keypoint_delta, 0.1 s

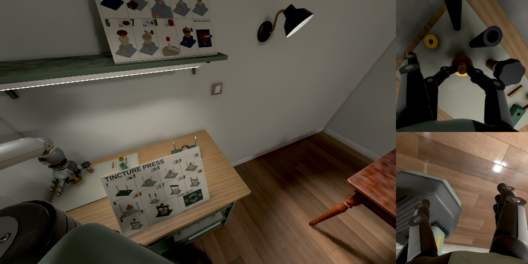R 337 1124 -193, 15 99 4, 69 -7 -72, 126, tips 0 -75 145, 23 74 147, 0 74 147, -23 74 147. L -687 673 391, -25 96 12, 42 0 91, 12, tips 0 16 145, 23 -89 140, 0 -14 146, -23 -89 140. Base. Head 20 41. Camera 1585, 0 65 76, 100 0 0

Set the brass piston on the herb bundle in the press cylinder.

R500500500t500500500i500500500m500500500r500500500 L543491510491498491501498512t500489496i500500500m500518492r500500500 B500500500
